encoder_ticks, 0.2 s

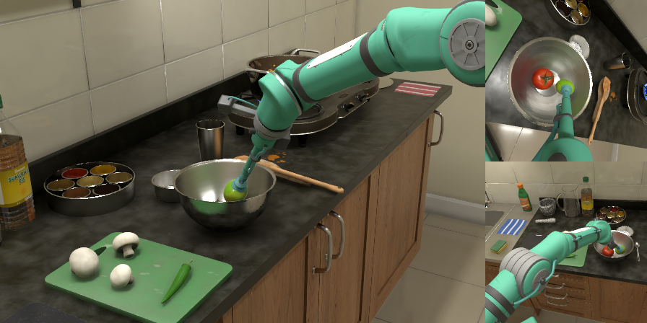R joints -25 -5 81 41 -20 31 126, 721 280 902, 57 16 -81, 82 -20 53, 0. Torso joints 534. Camera -418 535 1448, 90 -21 -39, -23 -97 -2
1760,1989,2975,2520,1817,2405,3476,0,534

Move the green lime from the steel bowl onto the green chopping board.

1755,1957,2938,2538,1813,2468,3448,0,534
